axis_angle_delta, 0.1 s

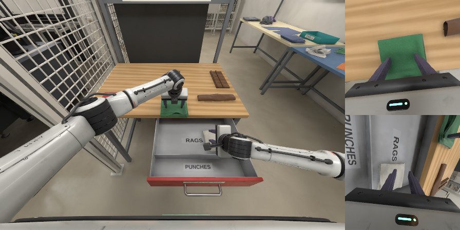R 475 -212 830, 63 0 -78, 78 0 63, 42. L 656 -9 879, 38 0 -93, 0 -100 0, 84. Base. Head 0 49. Camera 148 0 1371, 66 0 -75, 0 -100 0

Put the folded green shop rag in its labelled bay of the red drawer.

right position: 1.5 4.2 0.8; rotation: 0.00 -1.00 0.00 8.3; gripper: 4.4
left position: 0.0 0.0 -0.1
base: 0.0 0.0 0.0
head: 0.0 -0.1
